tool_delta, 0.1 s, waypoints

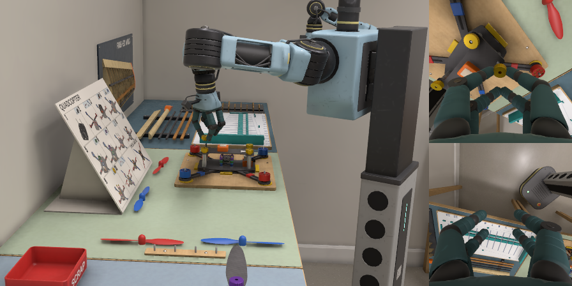R 373 254 2100, 0 100 0, 21 0 -98, 42, tips 19 -29 131, 19 29 131, -19 29 131, -19 -29 131. L -7 404 1638, 10 99 10, -66 -1 75, 16, tips 18 15 130, 19 -17 131, -19 -5 127, -19 7 127. Base. Camera 509, 1 26 97, 100 -2 0

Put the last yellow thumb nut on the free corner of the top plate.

R500499501t500499501i500500500m500500500r500500500 L500497502501500501486t500489495i500520491m500510495r500490495 B500500500
